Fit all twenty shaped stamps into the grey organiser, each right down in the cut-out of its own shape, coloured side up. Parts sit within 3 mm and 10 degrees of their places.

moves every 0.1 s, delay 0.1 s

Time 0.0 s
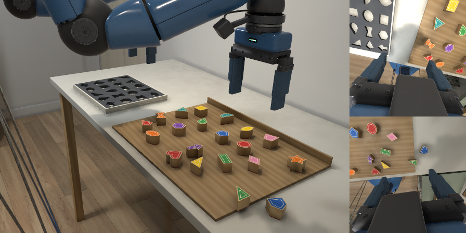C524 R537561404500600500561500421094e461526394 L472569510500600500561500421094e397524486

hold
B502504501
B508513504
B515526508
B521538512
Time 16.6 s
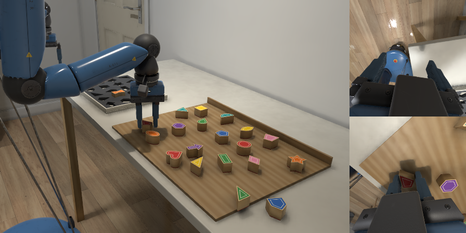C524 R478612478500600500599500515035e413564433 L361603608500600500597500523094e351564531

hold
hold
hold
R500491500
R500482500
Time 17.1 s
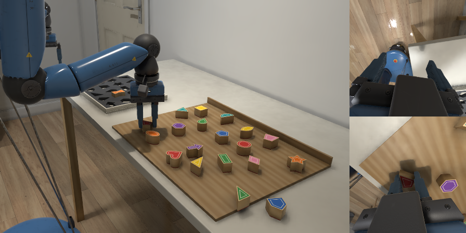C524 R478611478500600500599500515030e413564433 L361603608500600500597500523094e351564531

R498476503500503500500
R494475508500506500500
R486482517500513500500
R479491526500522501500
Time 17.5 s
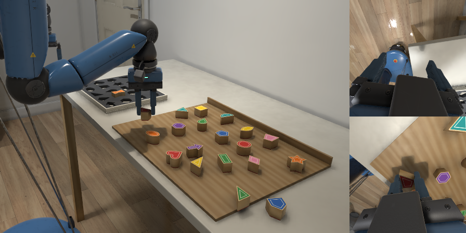C524 R477601481500600500600500507030e415565434 L361603608500600500597500523094e351564531

R472497536500529501500
R468499543500534500500
R465500546500537500500
R465500546500538501500
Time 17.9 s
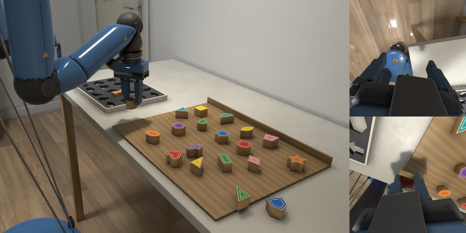C524 R464600497501600500593499462030e419565434 L361603608500600500597500523094e351564531

R464500547501538501500
R464500548501538501500
R464500546501538501500
R466500543501536501500
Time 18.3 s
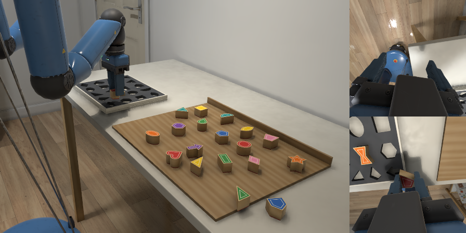C524 R448600518500600499557499418030e425565444 L361603608500600500597500523094e351564531

R472502536501529501500
R479505529501523500500
R485506520501516500500
R491506512500510501500
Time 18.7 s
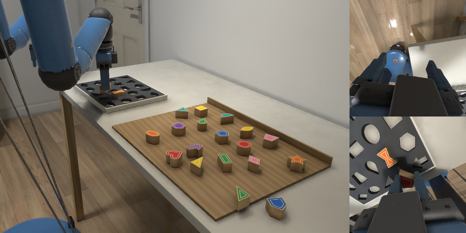C524 R437601532501600500519500402030e426564455 L361603608500600500597500523094e351564531

R496505506500505501500
R498503502
R499501500501500500500
hold
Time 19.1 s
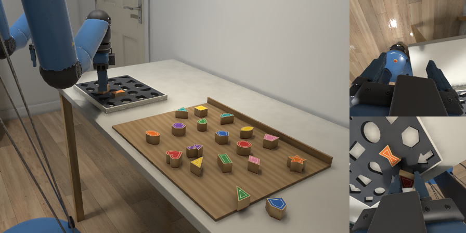C524 R435603535500600500512500401030e426563458 L361603608500600500597500523094e351564531

R500500500
hold
hold
R500505500
R500511499
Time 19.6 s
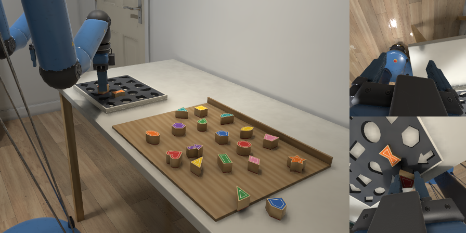C524 R435604535500600500513500401030e426564457 L361603608500600500597500523094e351564531

R499512499500501500500
R500510499
R500509500500500500500
R500509500
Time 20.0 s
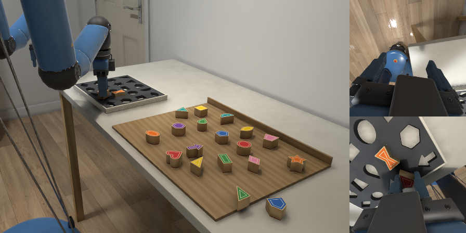C524 R435609534500600500512500401030e426564456 L361603608500600500597500523094e351564531

R500508500
R500506500
hold
hold
